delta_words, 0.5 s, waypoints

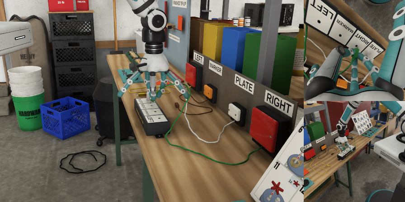R 8 333 994, 1 100 0, 10 0 99, 15, tips 0 -10 145, 111 -36 130, 7 13 146, -12 18 146, -111 -36 130. Base. Camera 413, 0 34 94, 100 0 0

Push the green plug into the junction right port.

R right 5 down 8 near 1 close 15t500509495i500500499m495487493r500500500l499500499
